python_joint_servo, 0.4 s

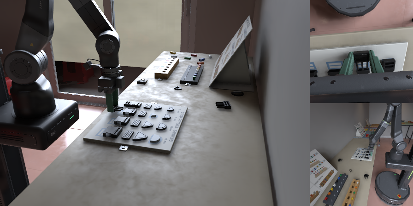R joints -18 26 122 0 32 19, 360 32 30, 0 0 -100, 2 100 0, 32. Torso joints 395. Base. Camera 737 -823 457, -23 88 -41, 97 25 0
arm.servo_j([-0.321, 0.451, 2.123, 0.003, 0.564, 0.335])
arm.gripper.move(0.032)
torso.move(0.395)
base.move(0.000, 0.000, 0.000)

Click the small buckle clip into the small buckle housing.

arm.servo_j([-0.313, 0.485, 2.110, 0.003, 0.543, 0.327])
arm.gripper.move(0.021)
